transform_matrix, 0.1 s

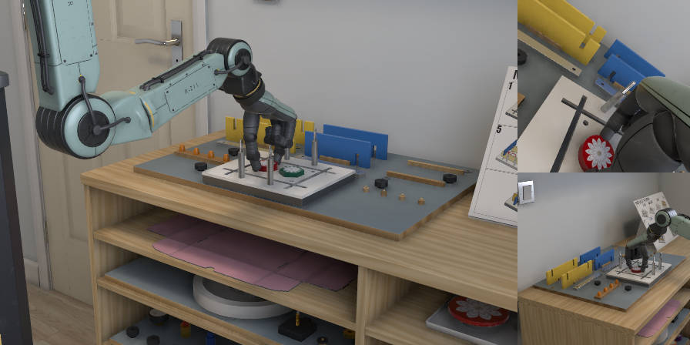R 548 46 58, 0 0 -100, 100 5 0, 25, tips 19 26 149, 20 86 150, 8 54 76, -13 52 67. Base. Camera -442 -1012 495, 64 70 -31, 74 -68 0
matrix: -0.046 0.999 -0.003 0.548 0.999 0.046 0.000 0.046 0.000 -0.003 -1.000 0.058; gripper: 0.025; thumb: 0.019 0.026 0.149; index: 0.020 0.086 0.150; middle: 0.008 0.054 0.076; ring: -0.013 0.052 0.067
base: 0.000 0.000 0.000

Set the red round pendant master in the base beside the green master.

matrix: -0.046 0.999 -0.007 0.548 0.999 0.046 -0.001 0.046 -0.001 -0.007 -1.000 0.057; gripper: 0.010; thumb: 0.020 0.035 0.148; index: 0.021 0.078 0.149; ring: -0.013 0.051 0.068
